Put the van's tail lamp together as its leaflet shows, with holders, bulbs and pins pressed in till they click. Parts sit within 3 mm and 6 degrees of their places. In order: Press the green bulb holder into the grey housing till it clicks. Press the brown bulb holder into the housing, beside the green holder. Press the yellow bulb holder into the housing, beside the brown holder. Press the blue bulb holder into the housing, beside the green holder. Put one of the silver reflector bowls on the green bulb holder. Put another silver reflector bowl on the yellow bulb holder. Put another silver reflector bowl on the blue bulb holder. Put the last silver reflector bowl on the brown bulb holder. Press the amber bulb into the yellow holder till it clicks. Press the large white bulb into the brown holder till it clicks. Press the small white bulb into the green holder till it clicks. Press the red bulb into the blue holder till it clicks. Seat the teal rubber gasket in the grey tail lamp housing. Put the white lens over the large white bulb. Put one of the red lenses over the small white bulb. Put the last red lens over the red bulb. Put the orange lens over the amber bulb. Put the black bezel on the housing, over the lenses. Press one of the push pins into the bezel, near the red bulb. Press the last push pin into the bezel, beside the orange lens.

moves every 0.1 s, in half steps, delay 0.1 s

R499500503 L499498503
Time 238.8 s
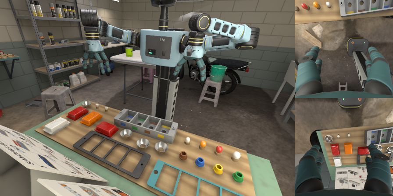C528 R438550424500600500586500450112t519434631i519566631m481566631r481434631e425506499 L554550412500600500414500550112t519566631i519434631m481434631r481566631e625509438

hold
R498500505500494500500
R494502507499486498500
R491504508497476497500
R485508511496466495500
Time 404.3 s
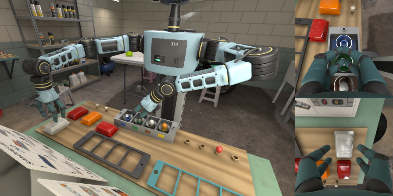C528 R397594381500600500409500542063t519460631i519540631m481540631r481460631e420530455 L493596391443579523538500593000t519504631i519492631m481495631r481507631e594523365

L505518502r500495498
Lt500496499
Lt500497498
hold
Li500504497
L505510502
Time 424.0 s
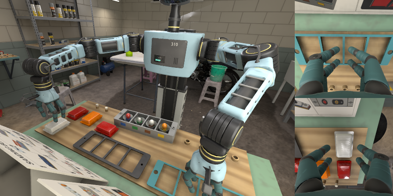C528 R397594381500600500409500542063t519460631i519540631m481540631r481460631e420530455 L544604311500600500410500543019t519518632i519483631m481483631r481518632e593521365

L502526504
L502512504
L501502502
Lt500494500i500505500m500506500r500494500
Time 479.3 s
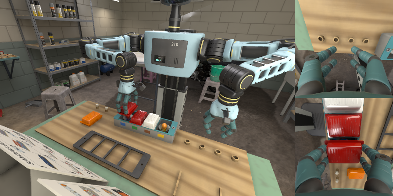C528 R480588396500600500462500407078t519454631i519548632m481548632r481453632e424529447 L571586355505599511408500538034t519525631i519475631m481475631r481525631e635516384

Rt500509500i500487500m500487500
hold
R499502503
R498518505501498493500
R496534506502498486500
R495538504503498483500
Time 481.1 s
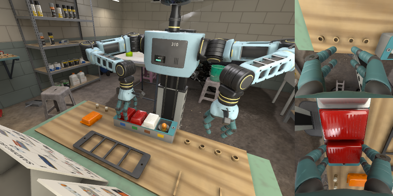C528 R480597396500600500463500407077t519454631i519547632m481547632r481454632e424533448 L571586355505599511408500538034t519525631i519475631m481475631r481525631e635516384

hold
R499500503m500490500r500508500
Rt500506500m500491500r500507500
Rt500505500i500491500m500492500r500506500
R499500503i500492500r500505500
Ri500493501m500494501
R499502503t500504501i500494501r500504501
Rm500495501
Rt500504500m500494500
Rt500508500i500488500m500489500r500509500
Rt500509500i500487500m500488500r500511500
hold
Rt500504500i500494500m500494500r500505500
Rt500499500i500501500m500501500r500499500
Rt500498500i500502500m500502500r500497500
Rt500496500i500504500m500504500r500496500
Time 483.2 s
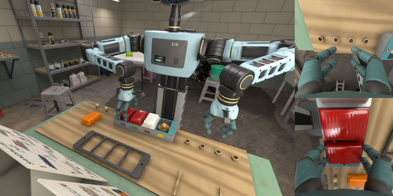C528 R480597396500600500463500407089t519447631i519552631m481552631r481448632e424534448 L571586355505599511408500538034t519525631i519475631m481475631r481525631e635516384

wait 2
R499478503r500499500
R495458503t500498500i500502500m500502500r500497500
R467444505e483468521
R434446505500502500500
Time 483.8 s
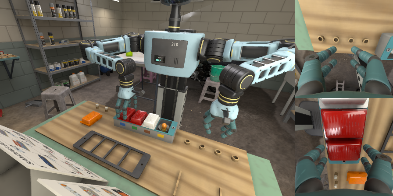C528 R479593396500600500463500407091t519446631i519554632m481553631r481447632e423532448 L571586355505599511408500538034t519525631i519475631m481475631r481525631e635516384

R401464507500504500500
R384484507
R373496507500504500500
R370502506501504502500
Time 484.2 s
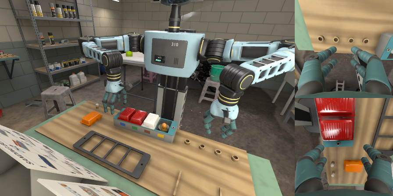C528 R463588397500600500462500408093t519445631i519555632m481554631r481446632e418528457 L571586355505599511408500538034t519525631i519475631m481475631r481525631e635516384

R370502506501504502500
R375506506501504502500
R390514506501504502500
R410526507
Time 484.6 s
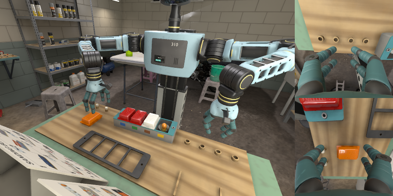C528 R442588398501600500460500409093t519445631i519555632m481554631r481445632e415528468 L571586355505599511408500538034t519525631i519475631m481475631r481525631e635516384

R443534505
R473534504498502501500
R492524502
hold
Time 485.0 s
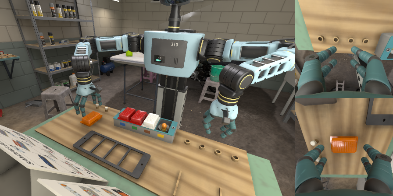C528 R432594398500600500459500409093t519445631i519555632m481554631r481445632e414529472 L571586355505599511408500538034t519525631i519475631m481475631r481525631e635516384

hold
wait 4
R503498501
hold
hold
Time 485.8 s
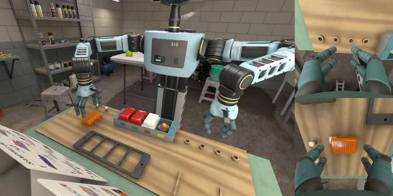C528 R432595398500600500458500409093t519445631i519555632m481554631r481445632e414530472 L571586355505599511408500538034t519525631i519475631m481475631r481525631e635516384

R501498502
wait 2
R501514502
R501532502
R501548502501502502500
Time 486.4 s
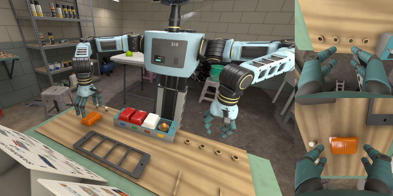C528 R432595398500600500458500409093t519445631i519555632m481554631r481445632e414530472 L571586355505599511408500538034t519525631i519475631m481475631r481525631e635516384

R501554502e503512492
R501548502e504512489
R501536502e502506495
R502522504
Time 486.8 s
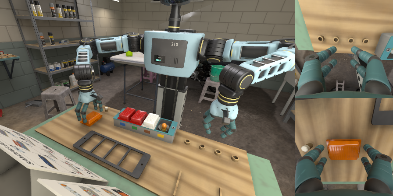C528 R432603398500600500457500410093t519445631i519555632m481554631r481445632e415532471 L571586355505599511408500538034t519525631i519475631m481475631r481525631e635516384

hold
hold
Rt500505500i500496500m500496500r500504500
Rr500508500
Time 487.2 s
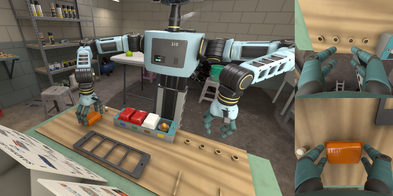C528 R433606398499600500457500410093t519445631i519555632m481554631r481445632e415533470 L571586355505599511408500538034t519525631i519475631m481475631r481525631e635516384

Rt500505500m500496500r500503500
Rt500505500i500496500m500496500r500503500
Ri500496500m500496500r500503500
Ri500496500m500496500
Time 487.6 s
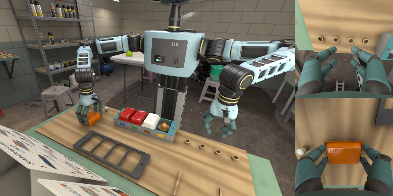C528 R433606398499600500457500409083t519451631i519551631m481550631r481450632e415533470 L571586355505599511408500538034t519525631i519475631m481475631r481525631e635516384

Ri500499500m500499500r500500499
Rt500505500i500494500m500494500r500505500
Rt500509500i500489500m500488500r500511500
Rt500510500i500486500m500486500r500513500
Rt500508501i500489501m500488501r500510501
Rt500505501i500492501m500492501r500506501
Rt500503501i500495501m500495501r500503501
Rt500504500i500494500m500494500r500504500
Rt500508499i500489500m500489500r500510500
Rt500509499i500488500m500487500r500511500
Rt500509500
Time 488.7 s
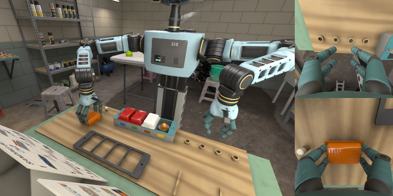C528 R433606398499600500457500409077t519454631i519548631m481547631r481453632e415533470 L571586355505599511408500538034t519525631i519475631m481475631r481525631e635516384

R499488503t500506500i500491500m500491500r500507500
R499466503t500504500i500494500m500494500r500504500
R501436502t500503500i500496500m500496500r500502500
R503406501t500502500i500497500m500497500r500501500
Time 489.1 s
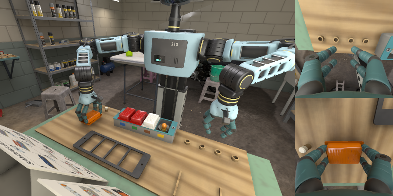C528 R432603398499600500457500410077t519454631i519548631m481547631r481453631e415532471 L571586355505599511408500538034t519525631i519475631m481475631r481525631e635516384

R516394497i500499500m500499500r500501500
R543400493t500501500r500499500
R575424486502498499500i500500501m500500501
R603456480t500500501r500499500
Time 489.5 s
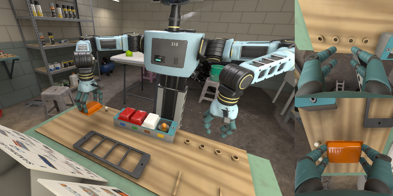C528 R436587397499600500458499409079t519454631i519548631m481548631r481452631e414528471 L571586355505599511408500538034t519525631i519475631m481475631r481525631e635516384

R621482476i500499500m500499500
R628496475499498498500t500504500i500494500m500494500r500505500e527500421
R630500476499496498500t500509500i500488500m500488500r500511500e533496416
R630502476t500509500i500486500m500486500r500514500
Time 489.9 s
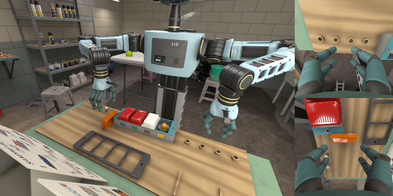C528 R456583393499600500459500409074t519456631i519546632m481545632r481454631e417527461 L571586355505599511408500538034t519525631i519475631m481475631r481525631e635516384

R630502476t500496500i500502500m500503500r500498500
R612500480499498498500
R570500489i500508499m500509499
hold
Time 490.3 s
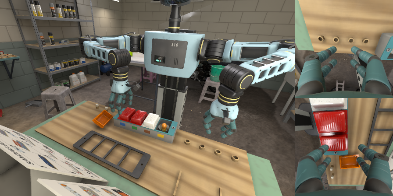C528 R476584389499600500460500408072t519455631i519543632m481543632r481456632e424526446 L571586355505599511408500538034t519525631i519475631m481475631r481525631e635517384

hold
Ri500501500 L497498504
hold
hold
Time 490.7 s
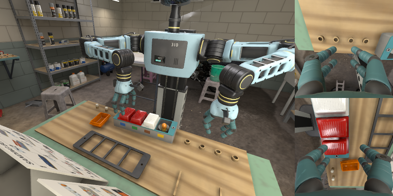C528 R478584388500600500460500408076t519454631i519546631m481546631r481454631e426527444 L571586355505599511408500538034t519525631i519475631m481475631r481525631e635517384

R485500505500520500500t500501500i500499500m500499500
R469502508500540500500
R454504511500556500500
R451504512500562500500
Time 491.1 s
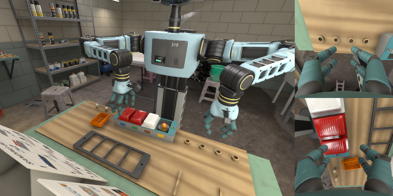C528 R476584389500600500448500414075t519454631i519546631m481546631r481454631e425527445 L571586355505599511408500538034t519525631i519475631m481475631r481525631e635517384

R448504511500564500500
R450504511500566500500
R450504511500566500500
R450504511501566502500
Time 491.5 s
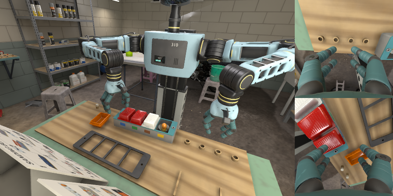C528 R467585390501600500420501439075t519455631i519546631m481546631r481454631e421527451 L571586355505599511408500538034t519525631i519475631m481475631r481525631e635517384

R448504511501566502500
R448504511501564502500
R448504511498564501500
R451504512498564501500
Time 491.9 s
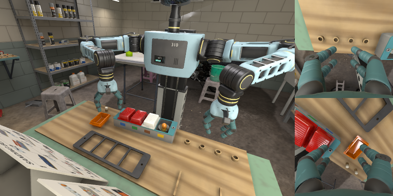C528 R459586392500600500405500469075t519455631i519546631m481546631r481454631e419528456 L571586355505599511408500538034t519525631i519475631m481475631r481525631e635517384

R451504512500566500500
R451504512500564500500
R454510511500558500500
R460518508500550500500
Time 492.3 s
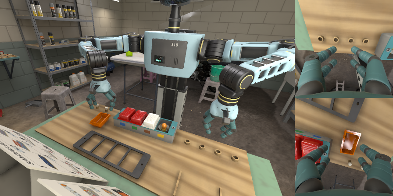C528 R450587393500600500401500511075t519455631i519546631m481546631r481454631e417528462 L571586355505599511408500538034t519525631i519475631m481475631r481525631e635517384

R474526506501534502500e497500508
R486530504e499502503
hold
R501510502
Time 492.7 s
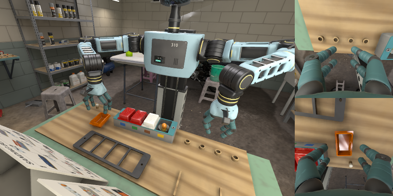C528 R446591394500600500405500530075t519455631i519546631m481546631r481454631e416529464 L571586355505599511408500538034t519525631i519475631m481475631r481525631e635517384

hold
hold
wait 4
R499520503r500501500
R499542503
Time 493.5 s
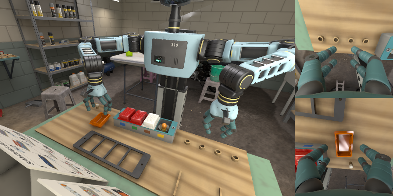C528 R446592394500600500405500530075t519455631i519546631m481546631r481454631e416529464 L571586355505599511408500538034t519525631i519475631m481475631r481525631e635517384

R499566503
R498576501
R499568503
R499552503497500499500
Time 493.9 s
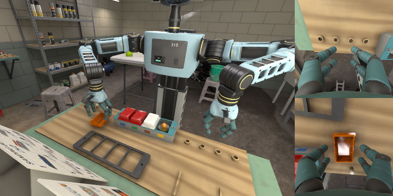C528 R446601394500600501405500530075t519455631i519546631m481546631r481455631e416533463 L571586355505599511408500538034t519525631i519475631m481475631r481525631e635517384

R502528504
hold
hold
R501500502t500506500i500495500m500495500r500505500
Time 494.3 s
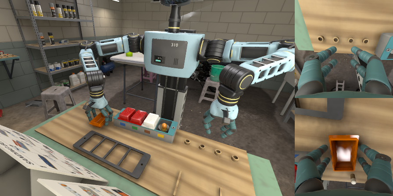C528 R445608394500600500405500530075t519455631i519546631m481546631r481455631e417535463 L571586355505599511408500538034t519525631i519475631m481475631r481525631e635517384

Rt500510500r500510500
Rt500505500i500495500m500495500r500504500
Rt500505500i500495500m500495500r500504500
Ri500495500m500495500r500503500
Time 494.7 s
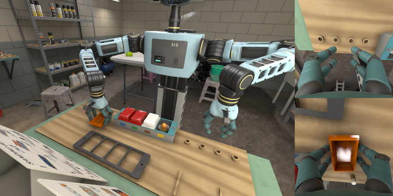C528 R446608394500600500405500530064t519462631i519542631m481542631r481461632e417535463 L571586355505599511408500538034t519525631i519475631m481475631r481525631e635517384

Rt500501500i500499500m500499500r500501500
Rt500504500i500494500m500494500r500506499
Rt500507499i500489499m500489499r500511498
Rt500509499i500486499m500486499r500513498
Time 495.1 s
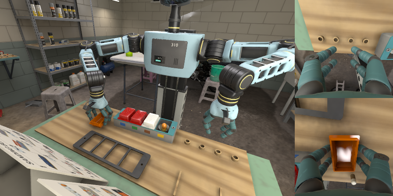C528 R446608394500600500405500530059t519463631i519539631m481539631r481463631e417535463 L571586355505599511408500538034t519525631i519475631m481475631r481525631e635517384

hold
Rt500506499i500489499m500490499r500509499
Rt500504499i500492499m500493499r500507499
Rt500503500i500494500m500495500r500505500
Rt500503500i500496500m500496500r500504500
hold
R499486503t500507499i500489499m500490499r500510499 L493494503498504505500t500512500i500489500m500489500r500511500
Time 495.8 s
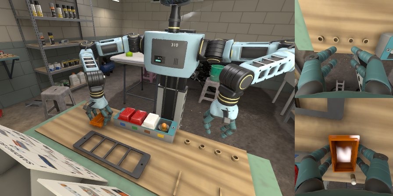C528 R446608394500600500405500530057t519464631i519537631m481537631r481464631e417535463 L571586355505599511408500538034t519525631i519475631m481475631r481525631e635517384

R499464503t500508499i500487498m500488498r500512498 L481484507494512512500t500524500i500477500m500477500r500523500
R501432502 L469476508492520520500t500529500i500471500m500471500r500529500
R503402501 L460470510490526525500
R508388498501500497500r500511499 L458470509489526528500m500488499
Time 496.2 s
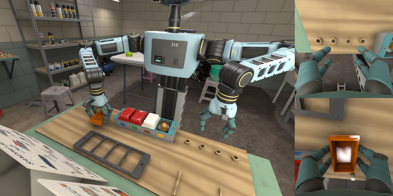C528 R446603394500600499405500530055t519465631i519537631m481536631r481465631e416533464 L568584356500600508410496543074t519546632i519456632m481456632r481544632e636517385

R516390492498500492500m500489499 L456470510489526528500
R522410490495500480500 L456470510489526528500
R523434489490502469500 L458470509488528526500
R522454490488502461500 L458468509489528528500
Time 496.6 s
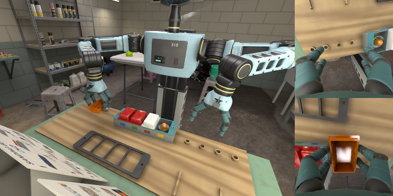C528 R447587393503600498405503530055t519465631i519536631m481536631r481465631e416528465 L561580357487599504418488556095t519556632i519445631m481445631r481555631e638518386

R522464490484502457500 L456468510489526528500
R525468488483500455500 L456470510489526528500
R529470486483500455500e496508524 L458470509489526528500
R533472485485502454500e497506517 L457472507489526528500
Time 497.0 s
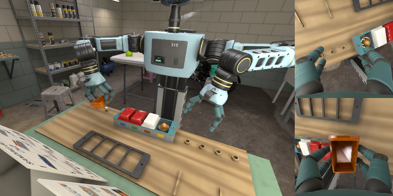C528 R452578391527596490409529529055t519465631i519536631m481536631r481465631e415529469 L553574358471596500432479570096t519556632i519444631m481444631r481556631e639518388

R533474485485502454500 L457470507489526528500
R533476485483502455500 L458472509491528527500
R533476485483502455500 L458470509489528528500
R533476485483502455500 L458470509489528528500
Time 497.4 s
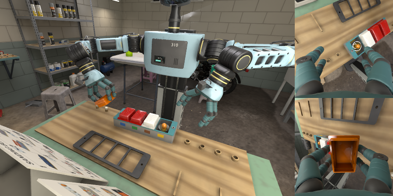C528 R458574387551584482420554526055t519465631i519536631m481536631r481465631e414530473 L545569359457590500447475581096t519556632i519444631m481444631r481556631e640518388

R534476484483502455500 L458470509489526528500
R534476484483500455500 L457472507489526528500
R534476484483500455500 L457472507489526528500
R534476484485502454500 L457472507489526528500
